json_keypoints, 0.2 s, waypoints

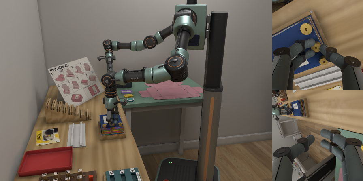R 577 15 215, -31 71 -63, 25 -58 -78, 10, tips 0 -14 146, 12 13 146, -12 13 146. L 385 523 86, 0 -1 -100, 4 100 -1, 8, tips 0 12 145, 12 -13 146, -12 -12 146. Base. Camera -32 1619 668, 24 -91 -33, -97 -25 -1
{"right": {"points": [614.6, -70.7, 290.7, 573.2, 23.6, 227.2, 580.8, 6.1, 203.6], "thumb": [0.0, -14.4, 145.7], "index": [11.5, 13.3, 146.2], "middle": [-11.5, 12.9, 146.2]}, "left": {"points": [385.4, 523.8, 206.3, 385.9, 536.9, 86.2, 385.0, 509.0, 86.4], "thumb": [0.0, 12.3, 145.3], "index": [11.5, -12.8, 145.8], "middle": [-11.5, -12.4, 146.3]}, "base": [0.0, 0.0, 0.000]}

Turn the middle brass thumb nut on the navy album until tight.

{"right": {"points": [614.5, -71.0, 290.7, 573.0, 23.2, 227.1, 580.4, 5.9, 203.8], "thumb": [0.0, -14.4, 145.8], "index": [11.5, 13.0, 146.1], "middle": [-11.5, 12.7, 146.2]}, "left": {"points": [386.7, 521.9, 206.8, 391.8, 530.4, 86.8, 381.2, 513.5, 86.8], "thumb": [0.0, -0.8, 139.3], "index": [11.5, -3.0, 142.0], "middle": [-11.5, -2.5, 142.4]}, "base": [0.0, -0.2, 0.000]}
